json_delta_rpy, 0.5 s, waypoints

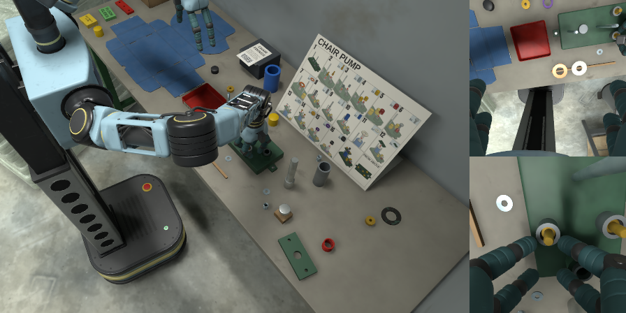R 461 -302 76, 0 0 -100, 100 5 0, 18, tips 19 -18 131, 19 17 131, -19 17 131, -19 -17 131. L 407 -64 374, 0 0 -100, 0 -100 0, 112, tips 19 66 131, 19 -66 131, -19 -66 131, -19 66 131. Base. Camera 103 -843 999, 27 49 -83, 88 -48 0

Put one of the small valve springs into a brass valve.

{"right": {"position": {"x": -21.8, "y": -56.9, "z": 14.5}, "rotation": {"roll": -0.3, "pitch": 0.0, "yaw": -36.6}, "grip": 0.22, "thumb": {"thumb_x": 0.0, "thumb_y": -2.7, "thumb_z": 0.9}, "index": {"index_x": 0.0, "index_y": 3.1, "index_z": -0.3}, "middle": {"middle_x": 0.0, "middle_y": 4.1, "middle_z": 0.0}, "ring": {"ring_x": 0.0, "ring_y": -4.1, "ring_z": 0.0}}, "left": {"position": {"x": -0.2, "y": 0.1, "z": 0.1}, "rotation": {"roll": -0.1, "pitch": -0.1, "yaw": 0.0}}}
